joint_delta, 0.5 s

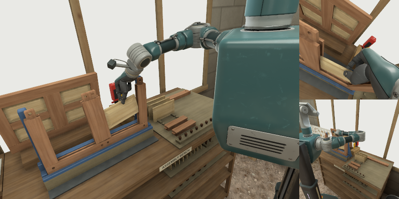R joints 95 53 -99 122 54 -78 100, 525 -132 249, 2 17 -99, 93 -37 -4, 0, tips 17 38 123, 16 54 125, 6 45 63, -10 43 56, -22 42 51. Torso joints 761. Base. Camera 69 388 567, 47 -77 -43, -87 -49 -8

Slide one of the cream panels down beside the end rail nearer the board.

R492480488487492480495500t508538478i509460473m500500500r500500500l500500500
